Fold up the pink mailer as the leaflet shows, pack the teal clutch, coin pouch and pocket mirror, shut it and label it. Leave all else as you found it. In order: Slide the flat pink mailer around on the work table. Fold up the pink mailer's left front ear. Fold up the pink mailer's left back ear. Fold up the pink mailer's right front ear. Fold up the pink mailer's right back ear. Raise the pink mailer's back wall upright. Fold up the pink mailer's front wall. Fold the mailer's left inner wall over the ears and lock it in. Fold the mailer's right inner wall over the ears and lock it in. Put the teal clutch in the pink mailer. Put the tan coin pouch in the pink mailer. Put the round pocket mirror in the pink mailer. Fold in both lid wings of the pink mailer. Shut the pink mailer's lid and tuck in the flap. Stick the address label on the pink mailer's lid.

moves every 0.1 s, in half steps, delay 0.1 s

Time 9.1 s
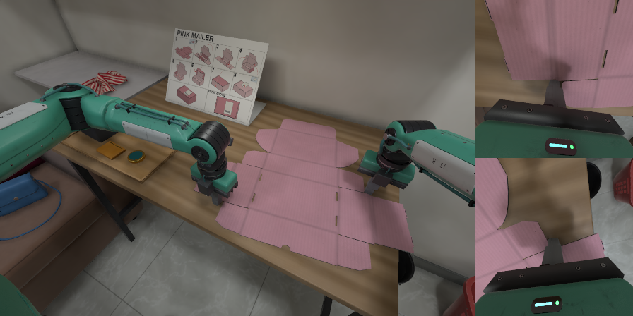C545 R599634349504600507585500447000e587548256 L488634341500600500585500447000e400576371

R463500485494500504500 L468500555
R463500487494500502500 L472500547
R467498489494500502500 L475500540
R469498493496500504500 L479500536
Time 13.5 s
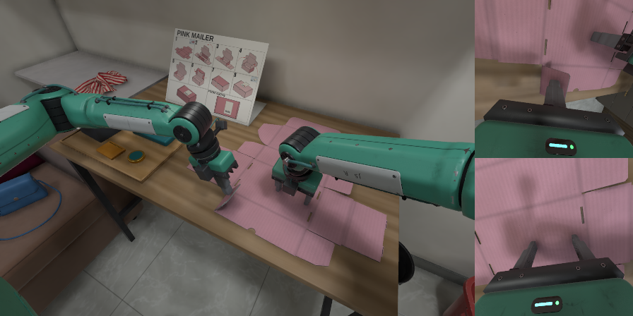C545 R543633345512598518585500447073e579535264 L499625340534594489578466448000e392580370

L513528491504500498500
L509522493504500498500
L504514498
hold
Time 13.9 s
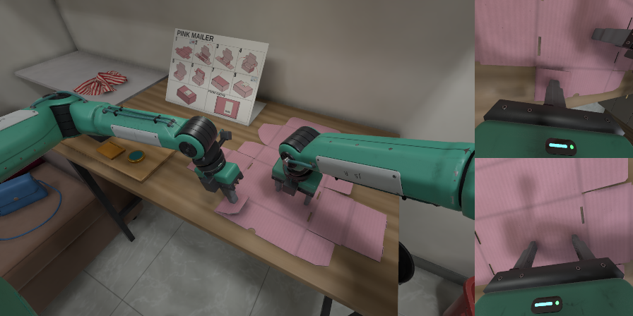C545 R543633345512598518585500447073e579535264 L502630338535593491578466447000e394582370

L500500500
hold
hold
hold
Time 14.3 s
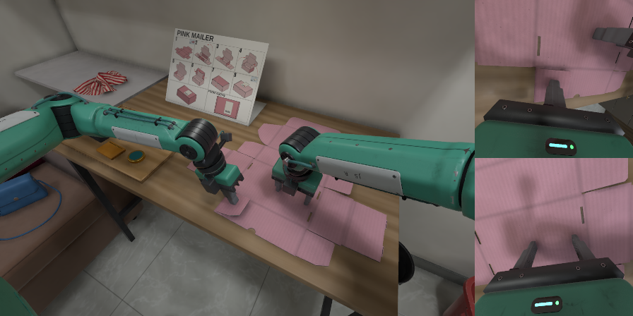C545 R543633345512598518585500447073e579535264 L502630338535593492578466447000e394582370

hold
L502502500
hold
L502502500
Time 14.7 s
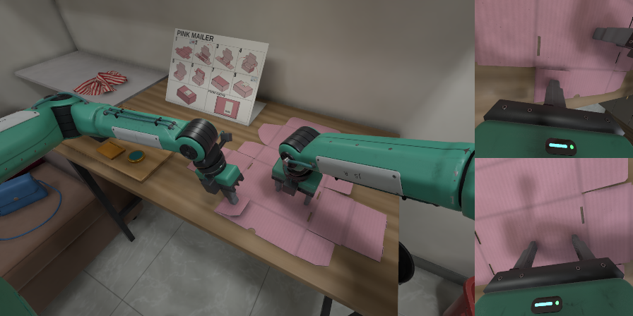C545 R543633345512598518585500447073e579535264 L502631338535593491578466447000e394583370

hold
hold
hold
L503474536493496515500
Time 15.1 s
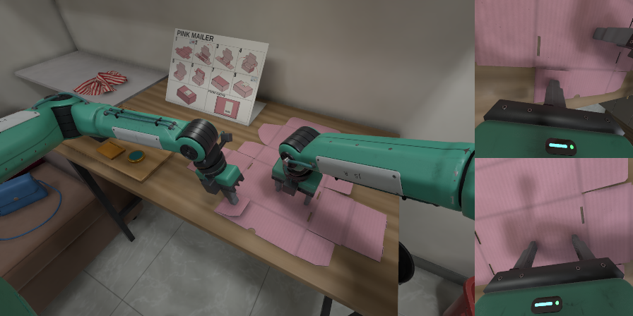C545 R543633345512598518585500447073e579535264 L502631338535593491578466447000e394583370

L502450572490494527500
L498456600496496526500
L493478613504498522500
L496494623509500517500e524468504
